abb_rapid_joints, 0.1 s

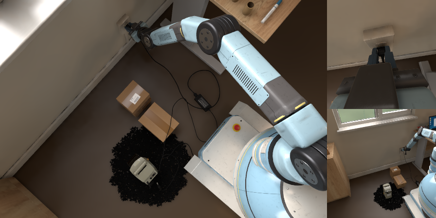R joints 18 98 21 57 -7 -23 -22, 1061 -100 392, 79 -1 -61, -1 -100 0, 20. Camera 538 281 1764, 7 -12 -99, -76 -65 2
MoveAbsJ [18.4,98.1,20.5,56.6,-7.4,-23.5,-22.1], vmax, fine, tool0;
g_MoveTo 19.9;

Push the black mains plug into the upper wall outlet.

MoveAbsJ [18.0,98.9,20.6,54.5,-7.4,-22.6,-22.0], vmax, fine, tool0;
g_MoveTo 0.1;
